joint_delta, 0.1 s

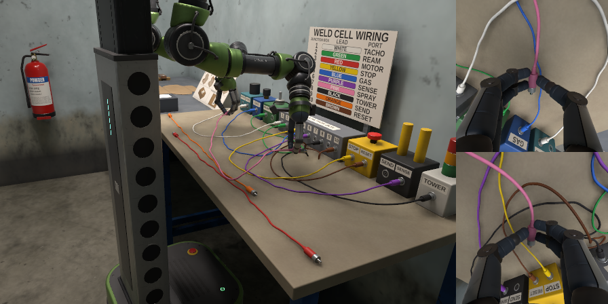R joints 12 -21 105 -38 -100 -70, 276 -332 79, 0 -1 -100, 56 83 -1, 6, tips 0 -13 143, 12 11 145, -12 11 146. L joints -26 -13 101 -20 -113 -41, 323 130 77, 6 -12 -99, -45 88 -14, 8, tips 0 14 143, 12 -11 145, -12 -11 145. Torso joints 813. Base. Camera -402 -1035 436, 49 79 -37, 85 -52 2

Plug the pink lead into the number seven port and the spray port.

R380546467507480503494t500525485i500479490m500479489 L472573430429503400492t500474486i500522489m500521490
